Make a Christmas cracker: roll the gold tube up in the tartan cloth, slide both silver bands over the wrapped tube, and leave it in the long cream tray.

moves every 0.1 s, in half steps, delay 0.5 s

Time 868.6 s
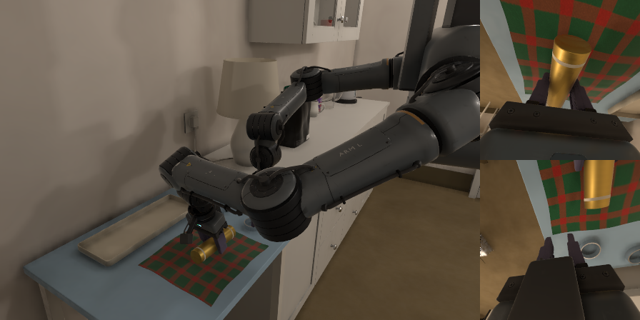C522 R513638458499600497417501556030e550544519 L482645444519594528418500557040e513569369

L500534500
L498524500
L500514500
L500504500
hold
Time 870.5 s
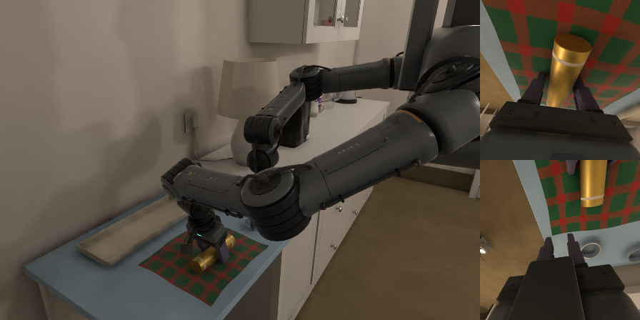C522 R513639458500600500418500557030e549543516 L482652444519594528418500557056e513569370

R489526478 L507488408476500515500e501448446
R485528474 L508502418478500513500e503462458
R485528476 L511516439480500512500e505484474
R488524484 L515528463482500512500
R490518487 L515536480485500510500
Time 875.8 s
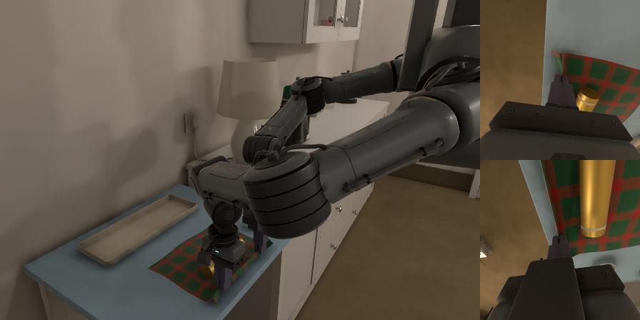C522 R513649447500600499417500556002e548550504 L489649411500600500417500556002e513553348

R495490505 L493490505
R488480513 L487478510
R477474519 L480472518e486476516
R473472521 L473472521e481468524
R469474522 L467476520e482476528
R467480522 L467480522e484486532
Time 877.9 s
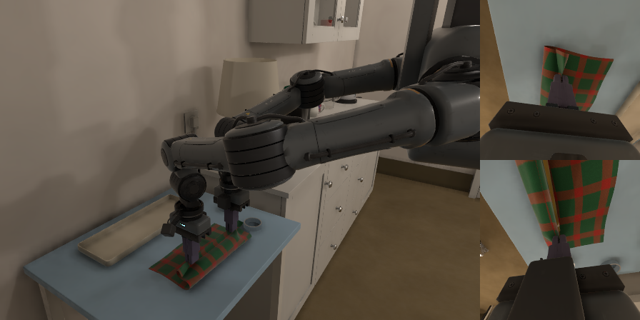C522 R492642462500600499417500556002e547545502 L468642426500600500417500556002e505548369

hold
hold
hold
hold
R498496500 L500496502
R496478502e496480502 L498478504
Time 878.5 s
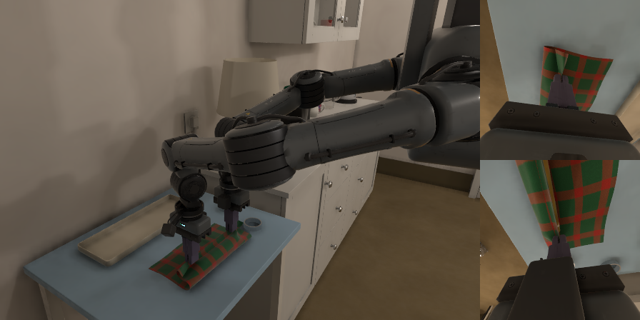C522 R492642462500600499417500556002e547545502 L468642426500600500417500556002e505548369

R496460498502500502500 L500462504502500500500e497474492
R508470481504498515500 L520470498513502508500e507480446
R527492457505498527500 L550490490524502515500
R543504441504498535500 L573506483530504516500
R544508439504496537500 L573510483532504518500
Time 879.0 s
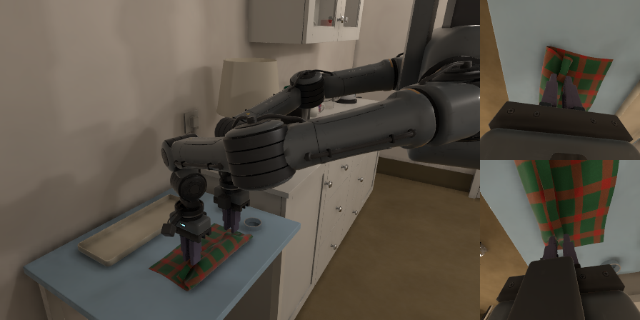C522 R492642462500600499417500556015e547545502 L468642426500600500417500556015e505547369

R534516450504496535500 L558516489530502518500
R527528461504498531500 L545526491528502516500
R519538476505498527500 L531538494525504513500
R512540487503498523500 L517540494521504513500
R504524497503498512500e501510490 L504526497513502508500
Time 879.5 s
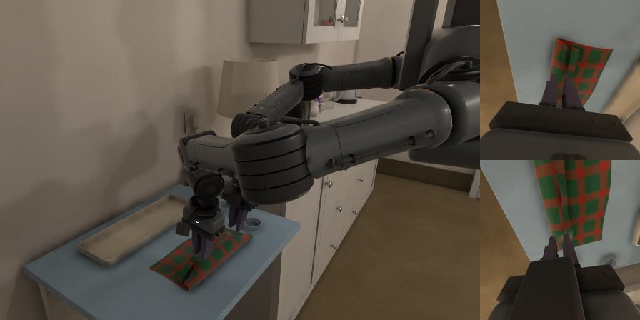C522 R497637454482598503418484555015e547541508 L477637425491598515419484557015e510545350

R500508500
hold
hold
hold
hold
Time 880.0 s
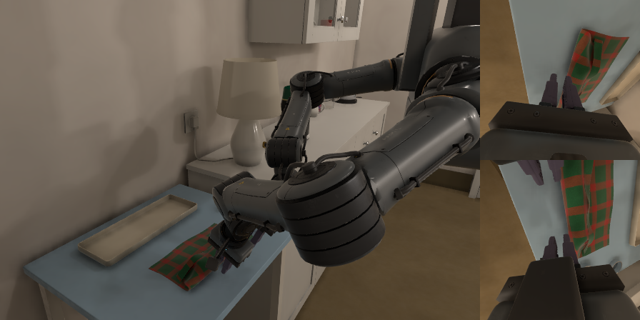C522 R503645445456589506425459552015e548547505 L487644422479590538425460552015e523550330

R491512505 L500510500
R485524510 L502518498
R482522512 L502518500
R482512512 L498514500
R480496514 L491508505
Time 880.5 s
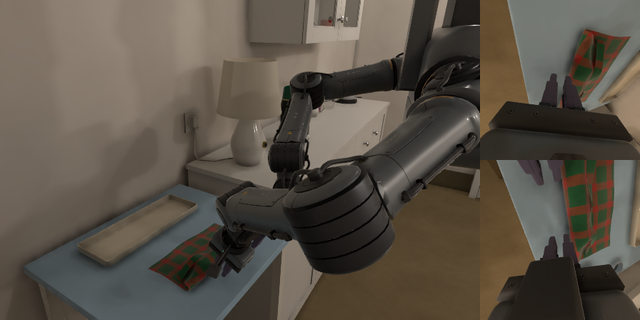C522 R503646445454589506425458551015e548547504 L488646422478589541425458551015e524551329

R480482516 L485502510
R474476517 L478498515
R469480520 L478500515
R465484524e497480508 L478500513
R465486524 L478500513
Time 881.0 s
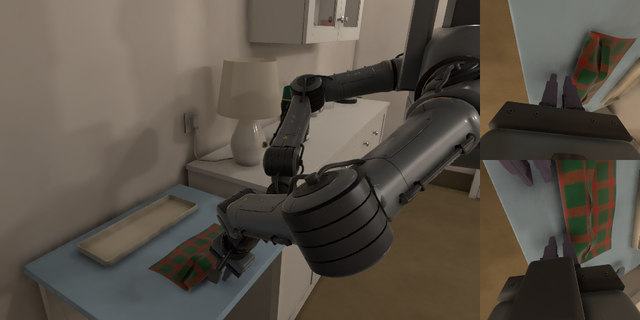C522 R499650447454589506425458551015e548549504 L488649422478589540425458551015e524552330

R463486524 L476500515
R463490526 L476500517
R463490526 L476500517e485498520
R465488524 L474500517e483496524
R476482515 L469492520
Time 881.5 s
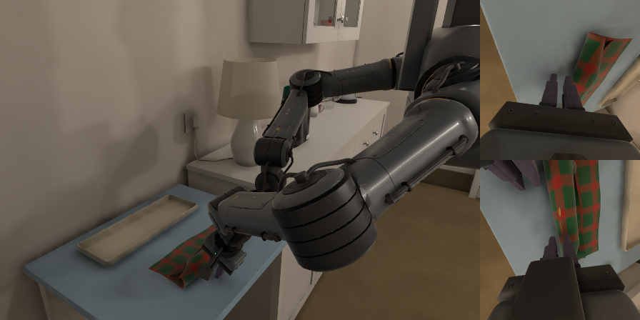C522 R492645453454589506425458551015e548545508 L483650426478589541425458551015e521554334

R493478505 L465482524
R516488488 L465478524
R531506478 L469480522
R531528480 L467484520
R520542488 L465486524
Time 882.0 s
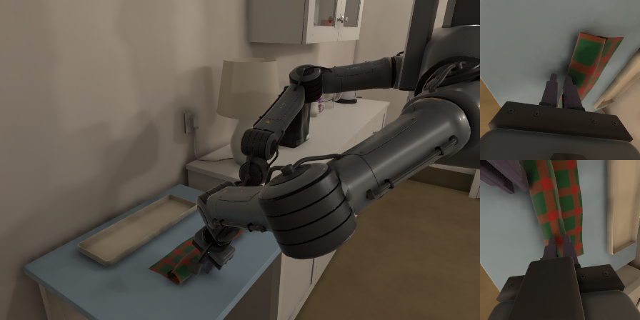C522 R482642459454589506425458551015e547542510 L476650430478589541425458551015e517554340

R500542500e502520486 L463488526
R485536510 L463490526
R474524517 L463490526
R469514520 L465486524
R465494524 L478482513
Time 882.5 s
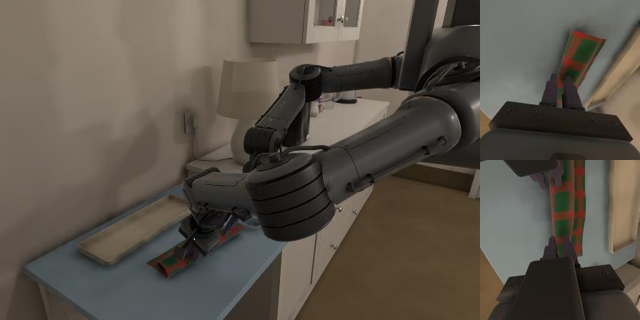C522 R486641457454589506425458551015e548543510 L467645436478589540425458551015e513553347

R465480524 L491480505
R465476522 L494482501498498498500
R467480522 L489484505495498495540
R465484524 L483492510491500493540
R463486526 L480500514489500491540
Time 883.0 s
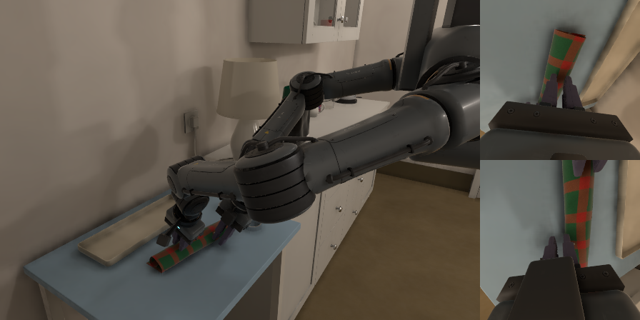C522 R481650459454589506425458551015e548547507 L456641443478589541425458551015e509553357

R463488526 L478504511487498488540
R463488524e497494490 L480502512487498488540
R463490524500500500497e499496490 L480500512489500491540
R467488522e499494490 L481500510491500493528
R484484512 L485504508491498493500
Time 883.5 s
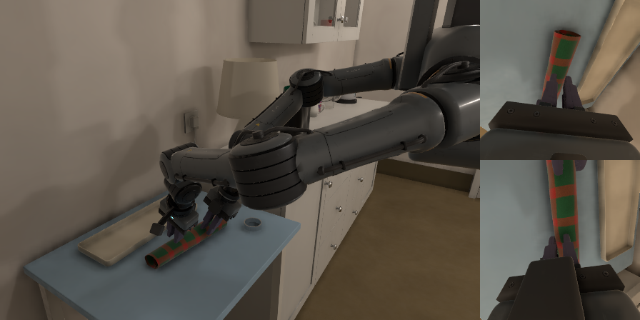C522 R472645466454589506425458551015e548545509 L453637445481591537424462552015e507550362

R500478500 L487502508491498493500
R513470494 L487502506493500493500
R518462488 L489500505495500495500
R513474492
R504492497500500500503 L498500502498500500500
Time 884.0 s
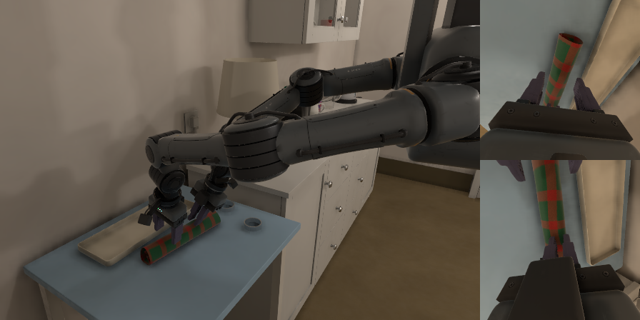C522 R462641473454589506425458551012e547543506 L447638448490596526420476555064e504548382

hold
hold
R500500500
L500500498
hold
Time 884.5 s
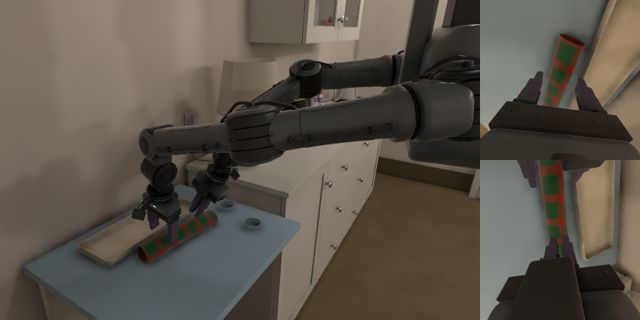C522 R464634471454589506425458551012e547538510 L445638450494597522419482556064e504547392

hold
R508496513491494493540 L506510521493504505504
R517490524480486483540 L511522540485508510500
R522484533476480481540 L512530548484510512500
R525484523474472483530 L508532535489508511500
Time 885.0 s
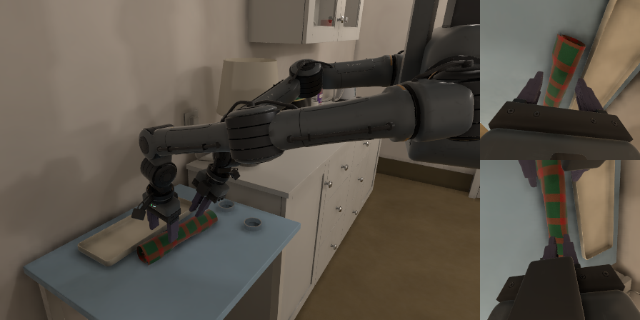C522 R464634471454589506425458551015e547538510 L445638450494598521419483556064e504547393

R527486513473466487500 L502536514493504505500
R529488510473460491500 L499536508
R531488512472456499500 L497532508
R533488508471452505500 L496524503500500500469
R536488504472450515500e527504558 L498514500
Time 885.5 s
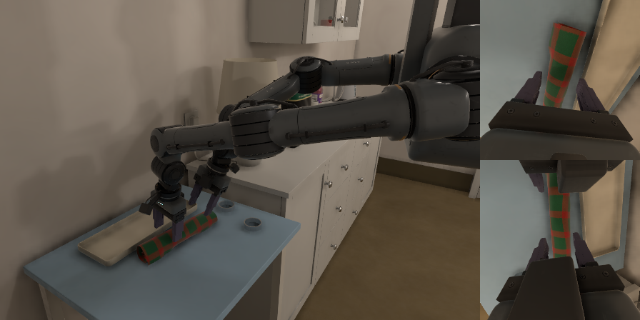C522 R468632476463593492417471548055e549536520 L446642457489598514423483561068e506548401

R534490500473450523500e532506554
R532488500476452533500e534508554
R532490498479456542500e540514555
R533490496484460548500
R533494494487464555500
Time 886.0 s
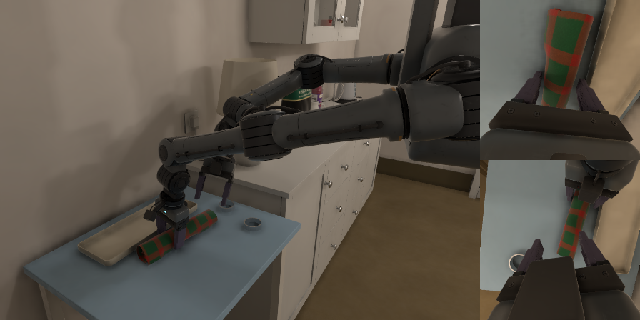C522 R476628478478588457403484518073e555536536 L446651459487599511424483563068e511554412

R531494492493468560500 L500500500500500500495
R531494492500472563500 L500496500
R529496491508476563500 L500474500
R528498489514482564500 L501450494500498500500
R524500487523484563500 L507444473498494498500
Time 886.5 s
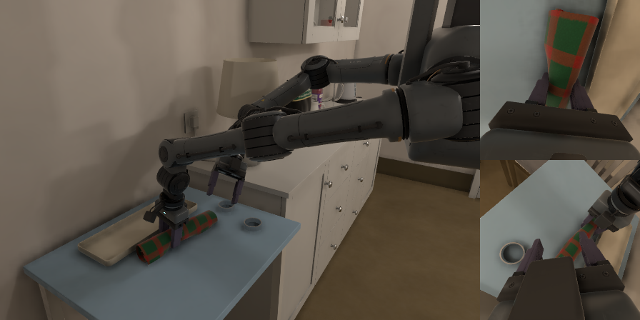C522 R485625478476569432414452481073e565539551 L446651459487598511424483563042e511554413

R524502485529486560500 L520452448498492496500
R524504483533488556500e517514512 L531464429499488494500e476472396
R524508481538490553500e519524510 L536474418497486494500
R523508481543490547500e510520503 L539480414497486492500
R519508480543490542500 L539480412497484492500
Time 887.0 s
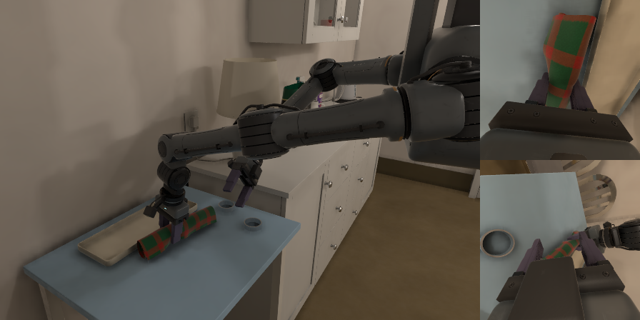C522 R494624475457552426468415459073e576542561 L446644458486598511424483562042e507549403

R515510478546490536500e493514491 L537478412497484492500
R515512476547490530500e486516484 L537478414495484491500
R513512473545488526500 L537480414495484491500
R509514473544488521500 L537480414497486494500e517472424
R506516470542490517500 L534480418497486494500e516462433
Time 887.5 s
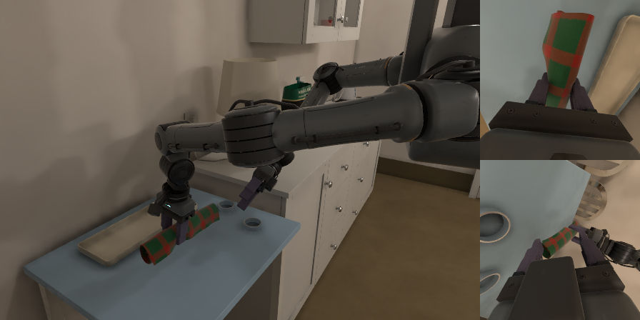C522 R500626470439550439515432429073e578546563 L455636438490599507416488553042e504543375

R502516466538490515500e466508462 L531480425497486494500e515464443
R498516468535490510500e474520465 L528484437497488494500e518476452
R494514469529490508500e474514463 L524488449499490494500e515480458
R496510479518494504500 L514494467e511486475
L503496490
